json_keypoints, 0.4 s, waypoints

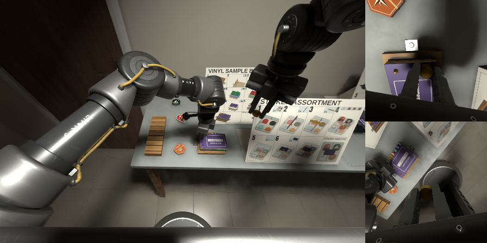R 410 -220 327, 0 0 -100, -64 -77 0, 21. L 517 -97 51, 0 -1 -100, 96 -29 0, 21. Base. Head 0 50. Camera 127 0 618, 64 0 -77, 0 -100 0
{"right": {"points": [410.3, -219.6, 446.8, 423.3, -203.8, 326.8, 397.0, -235.3, 326.9]}, "left": {"points": [516.6, -96.6, 171.3, 536.5, -103.2, 51.4, 497.4, -91.4, 51.2]}, "base": [0.0, 0.0, 0.000], "head": [0.002, 0.872]}

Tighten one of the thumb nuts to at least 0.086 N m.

{"right": {"points": [410.4, -218.8, 447.2, 416.6, -211.0, 327.2, 403.8, -226.4, 327.2]}, "left": {"points": [517.1, -97.6, 171.6, 529.1, -122.7, 51.6, 504.6, -72.0, 51.7]}, "base": [-0.1, 0.0, -0.001], "head": [-0.007, 0.870]}
